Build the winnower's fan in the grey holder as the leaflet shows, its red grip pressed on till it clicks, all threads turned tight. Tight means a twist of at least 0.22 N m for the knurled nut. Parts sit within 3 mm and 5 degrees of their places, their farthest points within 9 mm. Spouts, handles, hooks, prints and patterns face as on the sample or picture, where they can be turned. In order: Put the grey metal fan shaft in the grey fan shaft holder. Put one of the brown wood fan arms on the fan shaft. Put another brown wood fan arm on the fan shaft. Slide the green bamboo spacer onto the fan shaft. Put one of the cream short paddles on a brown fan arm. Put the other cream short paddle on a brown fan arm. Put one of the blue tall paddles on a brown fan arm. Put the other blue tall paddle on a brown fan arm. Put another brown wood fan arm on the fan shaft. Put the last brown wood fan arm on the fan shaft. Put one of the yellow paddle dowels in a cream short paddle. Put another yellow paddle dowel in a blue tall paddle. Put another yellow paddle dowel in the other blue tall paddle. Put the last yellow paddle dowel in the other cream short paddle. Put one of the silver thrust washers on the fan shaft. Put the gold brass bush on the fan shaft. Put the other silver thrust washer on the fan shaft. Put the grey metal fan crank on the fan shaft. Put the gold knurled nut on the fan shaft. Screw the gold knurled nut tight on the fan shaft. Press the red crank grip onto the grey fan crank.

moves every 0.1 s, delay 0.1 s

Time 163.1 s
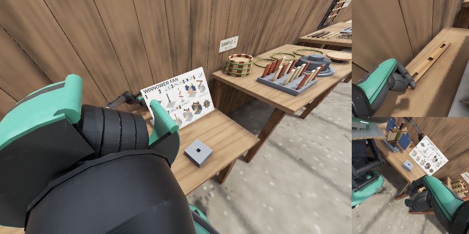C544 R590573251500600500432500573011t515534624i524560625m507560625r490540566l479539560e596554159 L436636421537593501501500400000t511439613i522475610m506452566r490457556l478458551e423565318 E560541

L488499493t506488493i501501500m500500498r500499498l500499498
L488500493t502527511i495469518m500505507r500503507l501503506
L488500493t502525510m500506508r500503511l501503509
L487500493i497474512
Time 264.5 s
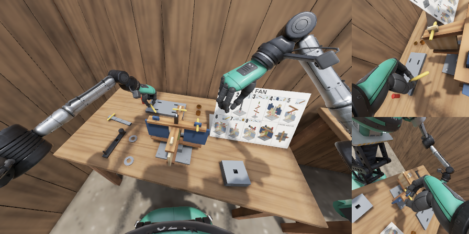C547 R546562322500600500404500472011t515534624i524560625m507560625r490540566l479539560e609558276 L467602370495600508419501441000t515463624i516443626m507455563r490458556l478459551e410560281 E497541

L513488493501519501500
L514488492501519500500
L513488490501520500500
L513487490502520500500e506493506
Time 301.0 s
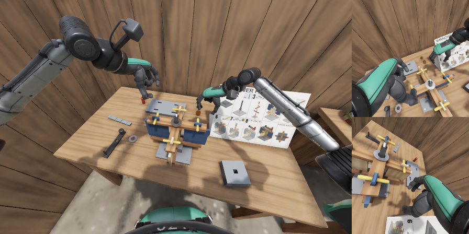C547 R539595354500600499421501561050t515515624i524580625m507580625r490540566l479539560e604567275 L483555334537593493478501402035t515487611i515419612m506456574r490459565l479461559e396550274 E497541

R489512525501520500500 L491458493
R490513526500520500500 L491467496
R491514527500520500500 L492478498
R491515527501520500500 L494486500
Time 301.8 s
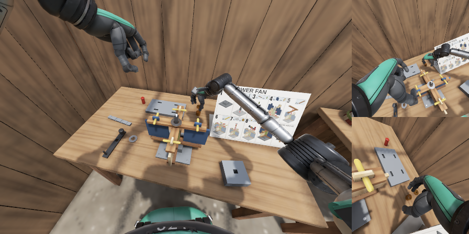C547 R532607376500600499465501594050t515515624i524580625m507580625r490540566l479539560e588572284 L478534331537593493478501402035t515487611i515419612m506456574r490460566l479461559e396542277 E497541

R503521527500520500500
R506523526500520500500
R511524524501520499500
R515525522501520499500
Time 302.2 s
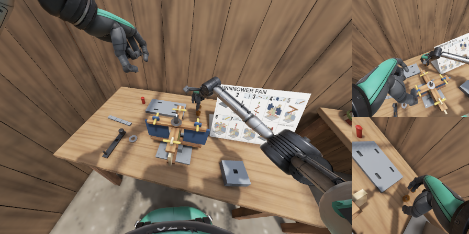C547 R534616387500600499492501600050t515515624i524580625m507580625r490540566l479538560e577573289 L478534331537593493478501402035t515487611i515419612m506456574r490460566l479461559e396542277 E497541

R517523519501518500500
R517521515501515500500
R512515510501510500500
R507509507500506500500
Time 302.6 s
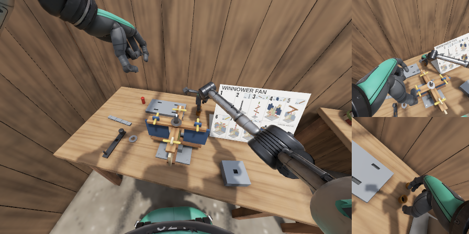C547 R540626394500600500517500599050t515515624i524580625m507580625r490540566l479539560e569572292 L478534331537593493478501402035t515487611i515419612m506456574r490460566l479461559e396542277 E497541

R502504504500503500500
hold
R500500500
hold
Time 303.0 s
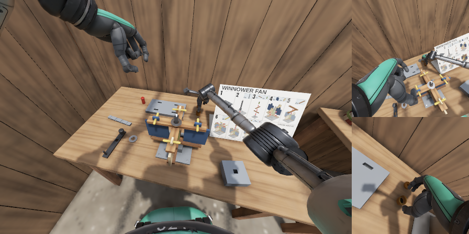C547 R542629396500600500523500597050t515515624i524580625m507580625r490540566l479539560e566571293 L478534331537593493478501402035t515487611i515419612m506456574r490460566l479461559e396542277 E497541

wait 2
R500502500
R501507499500500499500
R501514499
R501519499
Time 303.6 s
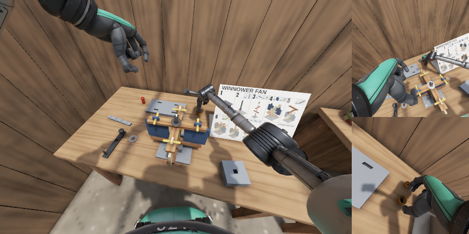C547 R542630396500600500523500597050t515515624i524580625m507580625r490540566l479538560e566571293 L478534331537593493478501402035t515487611i515419612m506456574r490460566l479461559e396542277 E497541

R501521499
R501520499
R500516499
R500510499
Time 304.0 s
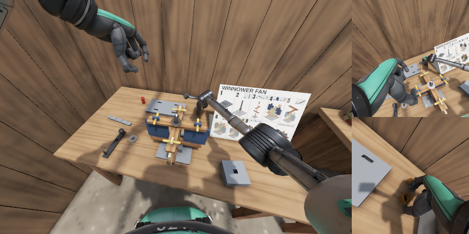C547 R543638396501600499523500597050t515515624i524580625m507580625r490540566l479539560e563571293 L478534331537593493478501402035t515487611i515419612m506456574r490460566l479461559e396542277 E497541

R500505500
R500501500
hold
hold
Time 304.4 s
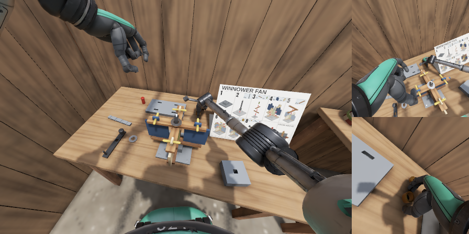C547 R543641396501600500522500597050t515515624i524580625m507580625r490540566l479538560e561571293 L478534331537593493478501402035t515487611i515419612m506456574r490460566l479461559e396542277 E497541

Rt500504500i500497500m500497500
Rt500510500i500492500m500492500
Rt500513500i500488500m500488500
Ri500489500m500489500
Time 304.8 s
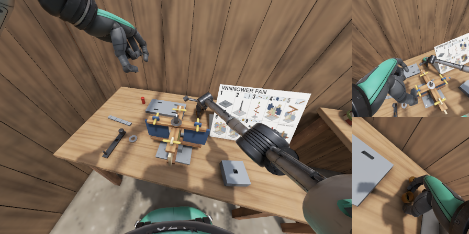C547 R543641396501600500523500597043t515519624i524576625m507576625r490540566l479539560e561572293 L478534331537593493478501402035t515487611i515419612m506456574r490460566l479461559e396542277 E497541

Rt501510498i499495500m499495499r500500499l500501499
Rt503525491i498490497m499490496r500500497l501500497
Rt505539482i497482494m499484492l501500497
Rt504533485r500500497l501500497
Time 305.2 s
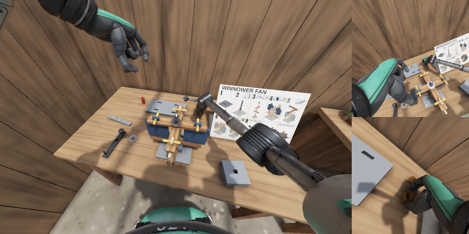C547 R543641396501600500523500597024t515529624i524569625m506567625r490540565l479539559e561572293 L478534331537593493478501402035t515487611i515419612m506456574r490460566l479461559e396542277 E497541

Rt503533486i497479493m500482493r500500497l501500497
Rt502530488i498480494m500484494r500500497
Rt501526490i498484495m500486495r500500497l500500498
R500499500t501521493i498488497m500490497r500500497l500500498
